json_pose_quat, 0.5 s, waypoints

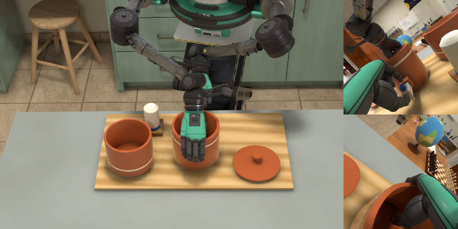R 606 108 90, 0 0 -100, 97 25 0, 50, tips 15 14 124, 21 79 125, 4 79 125, -12 80 122, -28 82 109. L 441 48 83, 55 13 -83, -80 -22 -56, 20, tips 15 -22 125, 15 -71 126, 7 -44 74, -10 -40 66, -22 -39 59. Base. Camera 1785 442 1398, -69 -24 -68, -29 95 -4
{"right": {"position": [0.606, 0.108, 0.090], "rotation": [0.001, -0.611, -0.792, 0.000], "gripper": 0.050, "thumb": [0.015, 0.014, 0.124], "index": [0.021, 0.079, 0.125], "middle": [0.004, 0.079, 0.125], "ring": [-0.012, 0.080, 0.122], "little": [-0.028, 0.082, 0.109]}, "left": {"position": [0.441, 0.048, 0.083], "rotation": [0.229, -0.759, 0.580, -0.185], "gripper": 0.020, "thumb": [0.015, -0.022, 0.125], "index": [0.015, -0.071, 0.126], "middle": [0.007, -0.044, 0.074], "ring": [-0.010, -0.040, 0.066], "little": [-0.022, -0.039, 0.059]}, "base": [0.000, 0.000, 0.000]}

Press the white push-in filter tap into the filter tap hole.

{"right": {"position": [0.601, 0.106, 0.085], "gripper": 0.051, "middle": [0.004, 0.079, 0.126]}, "left": {"position": [0.452, 0.051, 0.083], "rotation": [0.229, -0.760, 0.580, -0.185], "index": [0.015, -0.072, 0.126], "middle": [0.007, -0.043, 0.074], "ring": [-0.010, -0.041, 0.065], "little": [-0.021, -0.039, 0.059]}}
